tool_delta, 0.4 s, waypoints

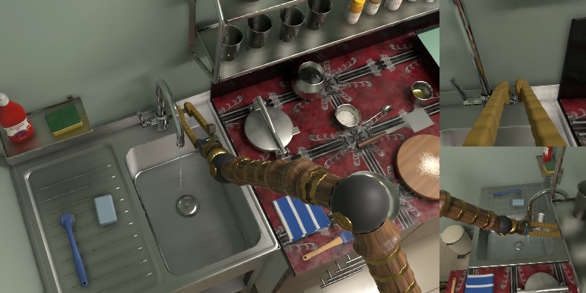R -18 1664 953, -41 38 83, 89 -2 46, 12. Camera 2584, 6 90 44, 100 -6 0

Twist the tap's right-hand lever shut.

R514502514499484502488
